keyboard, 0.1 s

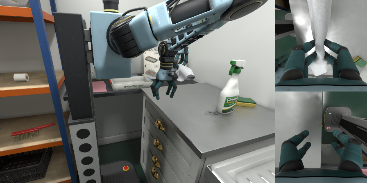R 135 268 621, 0 100 0, -94 0 -34, 59, tips 19 -38 131, 19 37 131, -19 37 131, -19 -37 131. L 247 163 804, -2 100 6, 93 0 36, 3, tips 19 8 130, 19 -11 131, -19 -10 131, -19 7 131. Base. Camera 1254, 1 38 93, 100 -3 0

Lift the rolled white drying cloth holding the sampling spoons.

L> d1 r14 w2 x3
